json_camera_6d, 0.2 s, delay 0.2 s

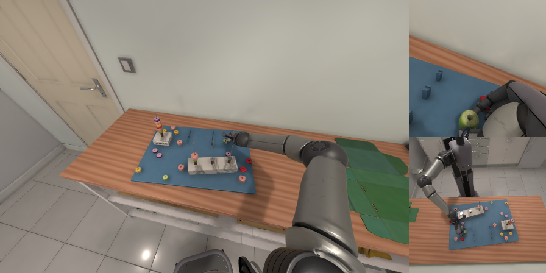R 125 26 809, -46 47 75, 37 -67 65, 11, tips 13 22 104, 13 54 105, 6 36 60, -8 34 53. Base. Camera 635, 0 -70 -72
{"arm": {"position": [0.125, 0.026, 0.809], "rotation": [-0.807, -0.575, -0.135, 0.367, -0.668, 0.648], "gripper": 0.011, "thumb": [0.013, 0.022, 0.104], "index": [0.013, 0.054, 0.105], "middle": [0.006, 0.036, 0.060], "ring": [-0.008, 0.034, 0.053]}, "base": [0.000, 0.000, 0.000]}

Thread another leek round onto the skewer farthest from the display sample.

{"arm": {"position": [0.125, -0.010, 0.723], "rotation": [-0.821, -0.547, -0.160, 0.320, -0.675, 0.665], "gripper": 0.000, "thumb": [0.013, 0.030, 0.102], "index": [0.014, 0.047, 0.103], "middle": [0.006, 0.036, 0.057], "ring": [-0.008, 0.034, 0.051]}, "base": [0.000, 0.000, 0.000]}
